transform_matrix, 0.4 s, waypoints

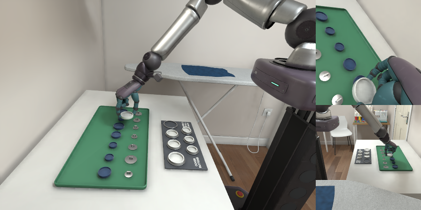R 604 -69 67, -1 3 -100, 84 54 0, 30, tips 15 16 124, 15 78 126, 6 44 63, -10 41 57, -22 41 51. Camera 492 576 433, -2 -90 -44, -100 -2 8
matrix: -0.540 0.841 -0.013 0.604 0.841 0.540 0.025 -0.069 0.028 0.002 -1.000 0.067; gripper: 0.030; thumb: 0.015 0.016 0.124; index: 0.015 0.078 0.126; middle: 0.006 0.044 0.063; ring: -0.010 0.041 0.057; little: -0.022 0.041 0.051

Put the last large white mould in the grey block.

matrix: -0.538 0.842 -0.037 0.484 0.840 0.539 0.056 -0.089 0.067 -0.001 -0.998 0.078; gripper: 0.015; thumb: 0.016 0.024 0.123; index: 0.016 0.069 0.125; ring: -0.010 0.043 0.056; little: -0.021 0.041 0.052
